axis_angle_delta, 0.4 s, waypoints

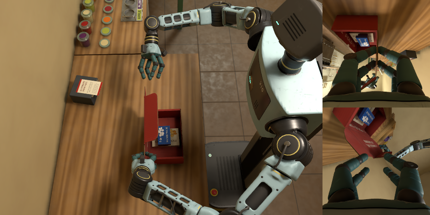R 481 -200 1110, 5 93 -37, -71 29 64, 33, tips 19 -25 131, 19 24 131, -19 25 131, -19 -25 131. L 514 141 1041, -2 -64 -77, 100 -2 -2, 0, tips 19 9 128, 19 -5 128, -19 -6 128, -19 7 128. Base. Camera 434 512 2184, 1 -46 -89, -100 3 -3

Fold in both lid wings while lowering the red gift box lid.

right position: 1.8 -1.1 -0.5; rotation: -0.54 -0.65 0.54 33.7; gripper: 3.3; thumb: 0.0 0.0 0.0; index: 0.0 0.0 0.0; middle: 0.0 0.0 0.0; ring: 0.0 0.0 0.0
left position: 0.0 0.0 0.0; rotation: 0.40 0.44 -0.80 0.1; thumb: 0.0 -1.4 -0.7; index: 0.0 2.4 -1.7; middle: 0.0 2.3 -1.6; ring: 0.0 -2.5 -1.7
base: 0.0 0.0 0.0
